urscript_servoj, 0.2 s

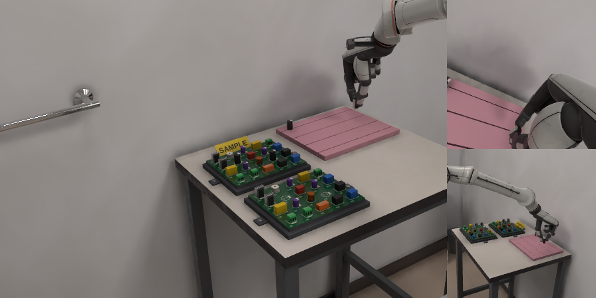R joints 20 27 82 0 37 -23, 769 -212 89, 5 0 -100, 97 -22 5, 2, tips 21 50 176, 22 82 178, 10 65 89, -14 60 80, -31 60 72. Torso joints 348. Base. Camera -331 739 654, 81 -39 -44, -47 -88 -8
servoj([0.3472, 0.4646, 1.4292, 0.0003, 0.6485, -0.3977])
rq_move(251)
set_thumb([0.021, 0.050, 0.176])
set_index([0.022, 0.082, 0.178])
set_middle([0.010, 0.065, 0.089])
set_ring([-0.014, 0.060, 0.080])
set_little([-0.031, 0.060, 0.072])
set_torso([0.348])
set_base([0.000, 0.000, 0.0000])

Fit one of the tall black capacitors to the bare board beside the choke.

servoj([0.2823, 0.3977, 1.5227, -0.2789, 0.6191, 0.0316])
rq_move(255)
set_thumb([0.022, 0.058, 0.173])
set_index([0.024, 0.074, 0.175])
set_ring([-0.015, 0.060, 0.080])
set_base([0.000, 0.000, -0.0001])
